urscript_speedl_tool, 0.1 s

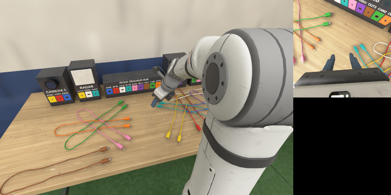R 50 437 528, -31 91 26, 66 1 75, 46. Base. Head -12 38. Camera 530, 0 61 79, 100 0 0

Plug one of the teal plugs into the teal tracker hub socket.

speedl(in_tool([0.003, 0.145, 0.049, 0.44, 0.48, -0.72]), a=5)
rq_move(196)
set_base([0.000, 0.000, 0.00])
set_head([0.00, 0.00])
